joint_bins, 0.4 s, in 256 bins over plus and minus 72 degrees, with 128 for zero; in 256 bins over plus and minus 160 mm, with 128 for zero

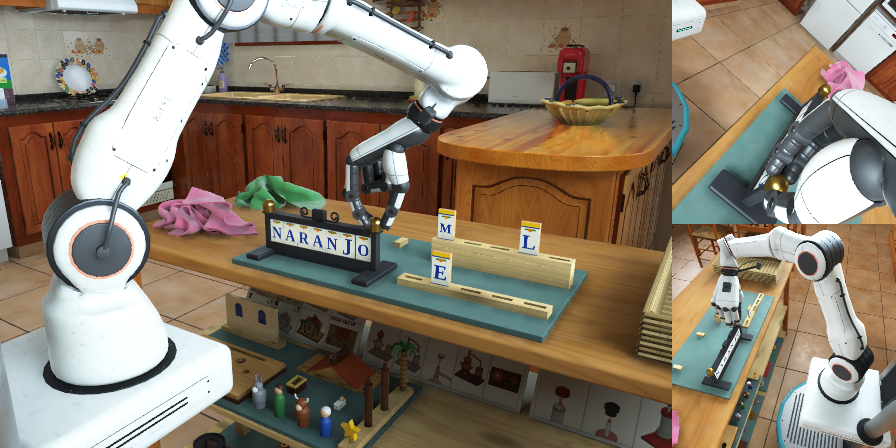R joints 27 26 86 -7 111 -167, 542 -138 128, 0 0 -100, -14 99 0, 15, tips 22 47 176, 34 82 178, 9 84 177, -14 57 90, -30 56 81. Torso joints 395. Camera -351 -650 425, 79 54 -29, 56 -83 -1

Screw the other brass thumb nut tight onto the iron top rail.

135 104 161 172 71 197 0 128 132 126 127 125 127 128 126 127 128 129 123 128 129 124 128
